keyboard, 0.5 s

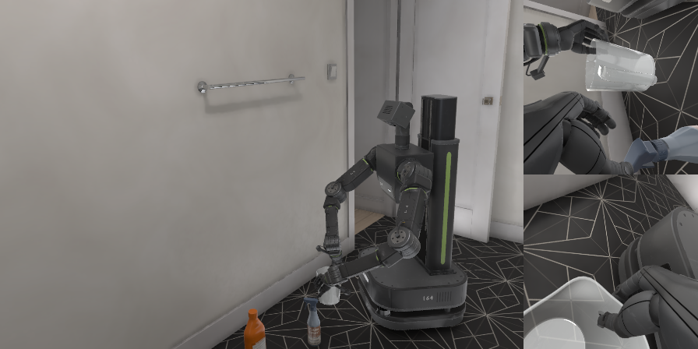R 304 1005 1751, -19 96 -22, 62 29 73, 0, tips 14 37 104, 18 47 106, 5 45 104, -10 40 102, -24 41 92. L 193 961 1537, -55 82 15, -26 1 -97, 43, tips 13 -12 104, 17 -67 105, 4 -67 105, -10 -67 102, -23 -69 92. Camera 1222, -2 26 97, 100 6 0

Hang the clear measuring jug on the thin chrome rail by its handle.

R> thumb -1 -1 2 L> a17 f34 w3 x1
